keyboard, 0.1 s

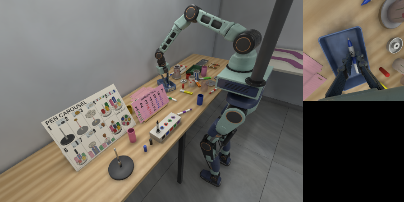R 81 701 1186, 20 98 5, 88 -20 43, 13. Base. Camera 1491, -5 60 80, 100 8 0

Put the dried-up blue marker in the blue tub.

> x13
